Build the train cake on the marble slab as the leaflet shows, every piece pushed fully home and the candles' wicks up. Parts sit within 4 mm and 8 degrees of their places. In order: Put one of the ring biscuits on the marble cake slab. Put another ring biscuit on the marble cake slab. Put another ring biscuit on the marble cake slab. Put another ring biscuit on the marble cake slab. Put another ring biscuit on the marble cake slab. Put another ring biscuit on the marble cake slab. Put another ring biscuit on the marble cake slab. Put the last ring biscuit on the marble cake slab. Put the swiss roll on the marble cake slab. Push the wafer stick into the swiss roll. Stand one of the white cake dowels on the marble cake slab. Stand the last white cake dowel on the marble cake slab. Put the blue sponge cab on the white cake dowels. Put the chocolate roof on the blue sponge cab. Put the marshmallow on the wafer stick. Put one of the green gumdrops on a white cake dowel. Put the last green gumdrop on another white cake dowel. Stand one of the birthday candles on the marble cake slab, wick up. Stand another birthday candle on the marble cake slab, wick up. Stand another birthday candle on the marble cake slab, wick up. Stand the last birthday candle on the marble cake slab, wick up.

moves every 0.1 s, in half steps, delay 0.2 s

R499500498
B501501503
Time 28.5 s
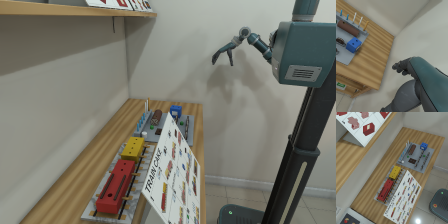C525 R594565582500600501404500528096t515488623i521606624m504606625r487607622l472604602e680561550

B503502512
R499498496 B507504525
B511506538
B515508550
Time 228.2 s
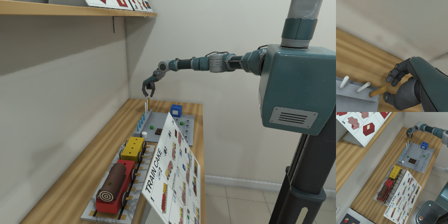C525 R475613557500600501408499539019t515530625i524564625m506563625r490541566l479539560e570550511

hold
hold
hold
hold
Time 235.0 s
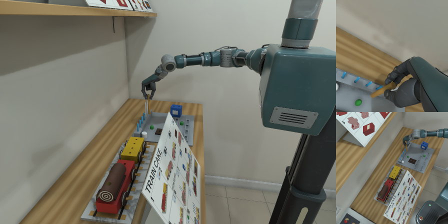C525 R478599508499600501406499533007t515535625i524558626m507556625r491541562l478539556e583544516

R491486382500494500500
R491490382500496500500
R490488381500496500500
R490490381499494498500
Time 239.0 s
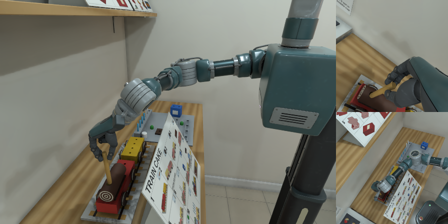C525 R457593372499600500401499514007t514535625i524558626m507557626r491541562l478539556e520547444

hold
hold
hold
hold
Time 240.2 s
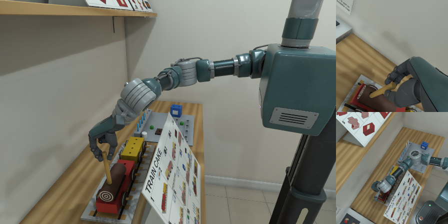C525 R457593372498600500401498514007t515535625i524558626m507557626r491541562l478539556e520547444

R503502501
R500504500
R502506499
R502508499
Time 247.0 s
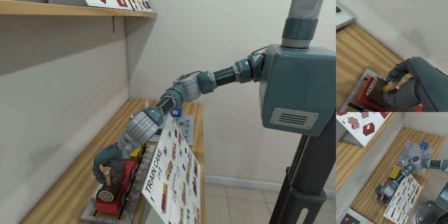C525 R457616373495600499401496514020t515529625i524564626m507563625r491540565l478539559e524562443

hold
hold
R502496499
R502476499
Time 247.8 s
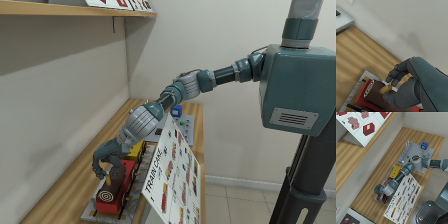C525 R457609373495600499401495514014t515532624i524562626m507561625r491541566l479539559e523559444

R509486582t500506498i500496499m500497499r500500499l500500499e513490577
R512494601t501510496i499494498m500495498r500500497l500500498e523494592
R513498610500500500500t500495501i500502500m500501501r500500501l500500501e532498598
R512500616e539496598
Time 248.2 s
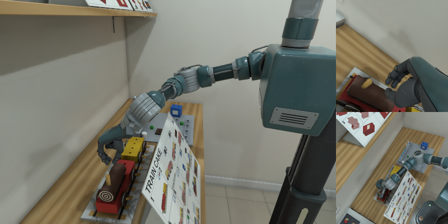C525 R458606388495600499401495514000t516543621i523556624m506557623r490540564l479539558e526557459

R512504616r500500502e546496594
R512504616501500502500r500500501e550496589
R513504613e554494584
R513504613e558492579
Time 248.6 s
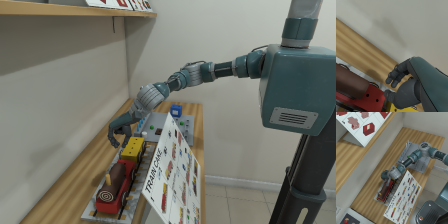C525 R461606412494600499401494514011t515534624i524560625m506560625r490540566l478539559e535556479

R511504614e562492575
R511506614e563490569
R513506613e564488563
R513504613e562486556
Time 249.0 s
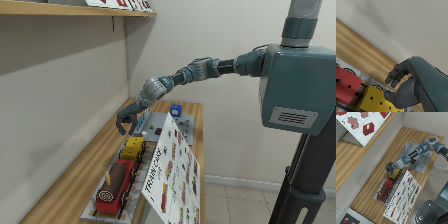C525 R463607436494600500401494514012t515534624i524560625m506560625r490540566l478539560e547555494

R513506613e564488552
R511504614501500502500e562486546
R511504614e558486539
R513504613e558486534
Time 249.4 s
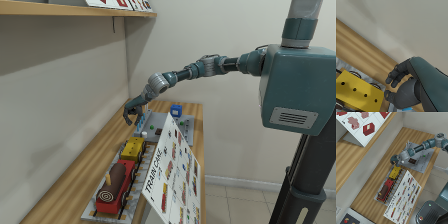C525 R465609460494600500401494514012t515534624i524560625m506560625r490540566l478539560e560552505

R513504613e552488529
R513502613e549486525
R511502614501502502500e544486521
R513504613e537488517
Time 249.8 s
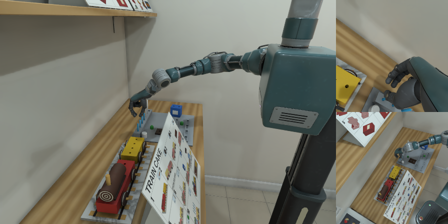C525 R467610484494600500401494514012t515534624i524560625m506560625r490540566l478539560e571549511

R513504613e532492513
R513502613e525492510
R513502613501500502500e519494507
R513502613
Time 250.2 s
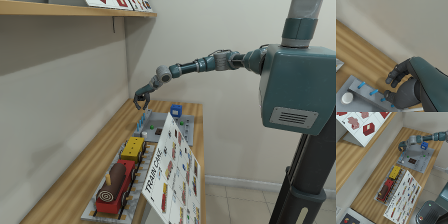C525 R470611507493600501401493514012t515534624i524560625m506560625r490540566l478539560e578547514

R513502613
R512502611
R511502607
R509500589
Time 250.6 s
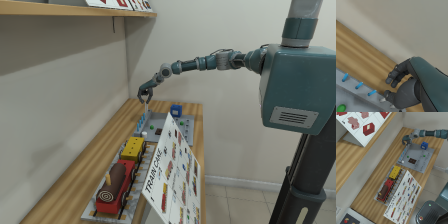C525 R472611531493600501401493515012t515534624i524560625m506560625r490540566l478539560e579547515

R509500566
R505498535
hold
R503498498
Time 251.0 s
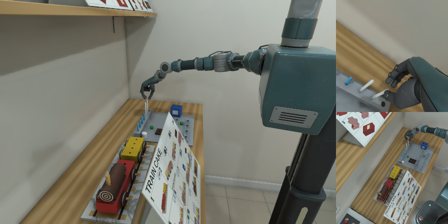C525 R474612546493600500401493514012t515534624i524560625m506560625r490540566l478539560e576549513

hold
R502498496501500502500
hold
hold
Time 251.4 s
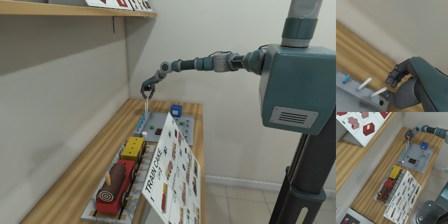C525 R474612546493600501401493514012t515534624i524560625m506560625r490540566l478539560e576549513

R501516497
R501534497
R500544496
R500538496
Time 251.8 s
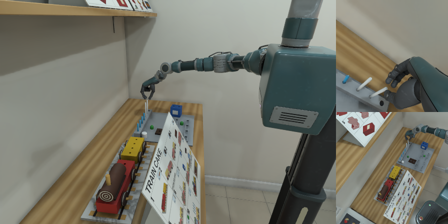C525 R474615546492600501401492514012t515534624i524560625m506560625r490540566l478539560e575551512

R502524496
hold
hold
Rt500502500i500499500m500497500
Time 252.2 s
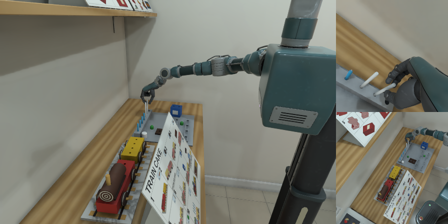C525 R473621546492600501401492514012t515534624i524560625m506560625r490540566l478539560e574554511

Rt500504500i500497500m500495500
Rm500495500
Rt500504500i500497500m500495500
Rt500503500i500497500m500495500
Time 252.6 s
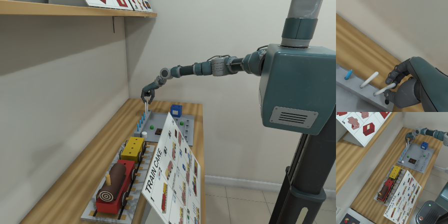C525 R473621546492600501401492514005t515537624i524558625m506556625r490540566l478539560e574554511

Rt500503500i500497500
Rt500499500
Rt500503499i499500500m500499499r500500499l500500499
Rr500500498l501501498
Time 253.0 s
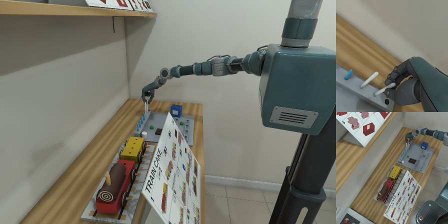C525 R473621546492600501401492514000t515538624i524556625m506551626r490540566l478539560e574554511

Rt500505499i500499500r500500497
Ri500498499m500499500l501501498
Rt500503499i500497499r500501498l500500498
hold
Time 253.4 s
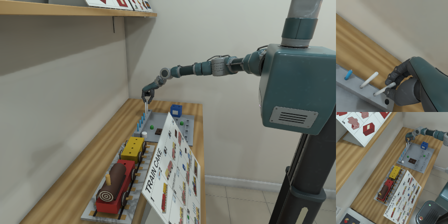C525 R473621546492600501401492514000t515540624i524557626m506551625r490540563l479540557e574554511

hold
hold
hold
R500496493e494494499
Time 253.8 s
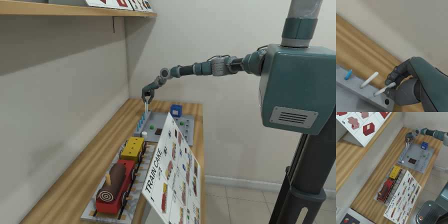C525 R473621546492600501401492514000t515540624i524556625m506551625r490541562l479540556e574554511

hold
hold
hold
R504474495
R504450495
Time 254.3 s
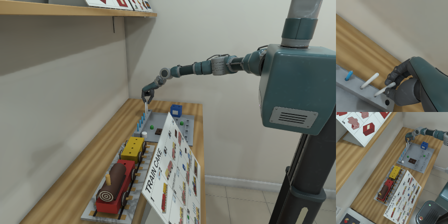C525 R473621546492600501401492514000t515540624i524556625m506551625r490541562l479540556e574553511

R506434494
R508438490500498500500
R515446479500496500500
R519458462500496500500
